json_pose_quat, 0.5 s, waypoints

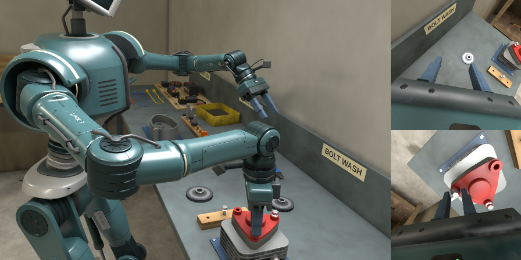R 535 -226 127, 6 -1 -100, -11 99 -2, 24. L 556 216 249, 61 -36 -71, -51 -86 -1, 60. Base. Camera 494 -891 606, -14 92 -37, 98 17 5
{"right": {"position": [0.535, -0.226, 0.127], "rotation": [0.030, -0.053, 0.998, -0.006], "gripper": 0.024}, "left": {"position": [0.556, 0.216, 0.249], "rotation": [0.096, 0.889, -0.248, 0.372], "gripper": 0.060}, "base": [0.000, 0.000, 0.000]}

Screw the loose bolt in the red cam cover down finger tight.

{"right": {"rotation": [0.030, -0.036, 0.999, -0.007], "gripper": 0.000}}
